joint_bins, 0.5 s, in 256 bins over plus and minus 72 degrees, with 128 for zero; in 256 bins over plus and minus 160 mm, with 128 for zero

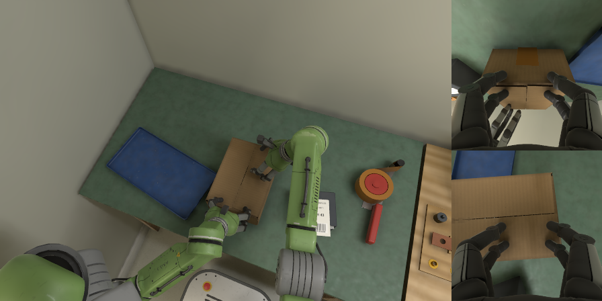R joints -12 5 76 21 64 -115 56, 566 14 988, 2 45 -89, 100 -5 0, 66, tips 18 -41 147, 18 41 147, -18 41 147, -18 -41 147. L joints -40 -43 49 113 16 -113 -19, 386 56 969, 55 0 -84, 0 100 0, 66, tips 19 41 147, 18 -41 147, -18 -40 146, -18 40 146. Torso joints 762. Base. Camera 183 -72 1901, 38 21 -90, 37 -93 -6

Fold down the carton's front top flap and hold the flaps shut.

133 129 133 125 134 116 123 82 128 137 127 128 117 127 128 121 127 128 135 127 128 128 128 128 128 128 128 133 128 128 128 128 128 128 128 127 128 128 129 129 128 128 128 128
